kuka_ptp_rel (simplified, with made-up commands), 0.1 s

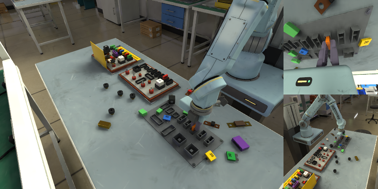R joints -22 38 -12 115 7 33 -10, 510 100 39, 0 -1 -100, 0 100 -1, 8. Torso joints 491. Base. Camera 871 320 533, -41 -64 -65, -81 58 -6

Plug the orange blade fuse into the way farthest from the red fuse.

PTP_REL {A1 -0.34, A2 -1.08, A3 -0.43, A4 -0.04, A5 -0.73, A6 1.30, A7 -0.01}
GRIP(0.0)
